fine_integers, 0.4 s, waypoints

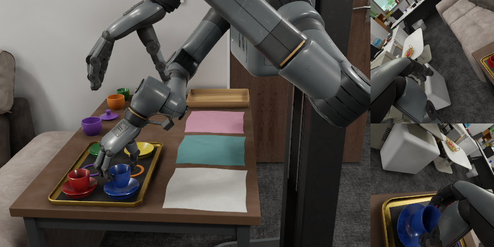R 482 197 70, 7 -20 -98, 88 48 -4, 48, tips 17 14 123, 26 79 124, 6 78 124, -14 42 56. L 415 443 389, 0 0 -100, -100 0 0, 96, tips 17 13 122, 29 -106 123, 6 -107 125, -18 -107 121. Base. Camera 377 1150 584, -7 -92 -38, -99 9 -4
48171,19686,7018,15195,25593,-2043,4823,1668,1364,12335,2645,7862,12415,560,7812,12422,-1352,4241,5631,41534,44251,38861,22213,-22215,6,9600,1688,1271,12194,2906,-10602,12347,560,-10694,12458,-1799,-10700,12100,0,0,0

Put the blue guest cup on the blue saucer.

48141,19629,6377,15173,25583,-2030,3328,1761,2462,12233,2554,7263,12347,560,7278,12332,-1342,4245,5622,41538,44222,38870,22214,-22216,3,9600,1688,1270,12194,2906,-10602,12347,560,-10694,12458,-1799,-10700,12100,-2,-2,-3
